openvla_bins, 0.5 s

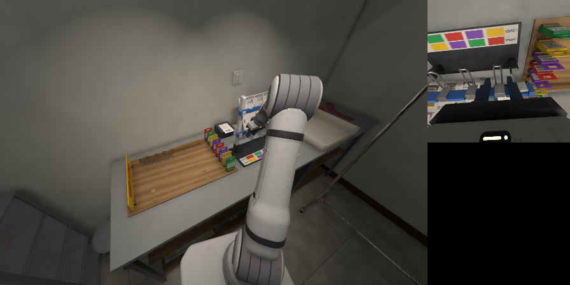R 224 -49 866, -16 51 85, -89 31 -35, 36. Base. Head -14 41. Camera 715, 0 -75 -66

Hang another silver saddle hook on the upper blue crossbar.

86 136 87 145 139 134 89 128 128 128 128 128
